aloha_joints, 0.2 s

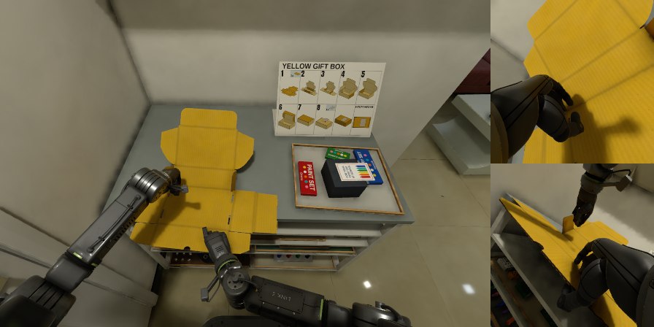R joints 11 11 -75 83 -61 -41 94, 375 117 754, 44 31 -85, 77 35 53, 25, tips 13 14 90, 13 65 92, 5 37 63, -8 34 55, -18 33 50. L joints 15 33 -30 97 16 -60 39, 533 226 823, 3 -6 -100, -100 -8 -3, 6, tips 15 -26 90, 15 -53 92, 5 -36 62, -8 -34 55, -18 -33 50. Torso joints 791. Base. Camera 128 1 1456, 63 0 -78, 0 -100 0
[0.264, 0.573, -0.517, 1.687, 0.274, -1.045, 0.677, 0.07, 0.015, -0.026, 0.090, 0.015, -0.053, 0.092, 0.005, -0.036, 0.062, -0.008, -0.034, 0.055, -0.018, -0.033, 0.050, 0.191, 0.193, -1.316, 1.447, -1.065, -0.711, 1.635, 0.31, 0.013, 0.014, 0.090, 0.013, 0.065, 0.092, 0.005, 0.037, 0.063, -0.008, 0.034, 0.055, -0.018, 0.033, 0.050, 0.791, 0.000, 0.000, 0.000]

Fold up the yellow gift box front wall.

[0.327, 0.569, -0.613, 1.544, 0.390, -0.921, 0.470, 0.07, 0.015, -0.026, 0.090, 0.015, -0.053, 0.092, 0.005, -0.036, 0.061, -0.008, -0.034, 0.055, -0.018, -0.033, 0.050, 0.191, 0.193, -1.316, 1.447, -1.064, -0.712, 1.634, 0.31, 0.013, 0.014, 0.090, 0.013, 0.065, 0.092, 0.005, 0.037, 0.062, -0.008, 0.034, 0.055, -0.017, 0.033, 0.050, 0.791, 0.000, 0.000, 0.000]
